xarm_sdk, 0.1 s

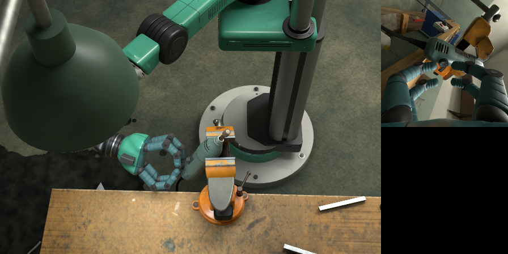R 240 617 51, -95 29 -12, -27 -56 78, 24, tips 19 -20 131, 18 20 131, -18 19 131, -18 -20 131. Camera 154 1187 1180, 5 -52 -85, -100 -4 -3
arm.set_servo_cartesian([239.6, 616.5, 50.7, 98.8, 37.5, -101.6])
arm.set_gripper_position(164)
arm.move_thumb(18.5, -20.2, 130.7)
arm.move_index(18.4, 20.0, 130.6)
arm.move_middle(-18.4, 19.5, 130.8)
arm.move_ring(-18.4, -19.5, 130.8)

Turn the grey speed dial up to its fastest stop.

arm.set_servo_cartesian([243.1, 617.8, 51.2, 99.7, 33.2, -104.3])
arm.set_gripper_position(160)
arm.move_thumb(18.4, -20.5, 130.3)
arm.move_index(18.4, 19.7, 130.5)
arm.move_middle(-18.4, 19.7, 130.8)
arm.move_ring(-18.4, -19.7, 130.8)
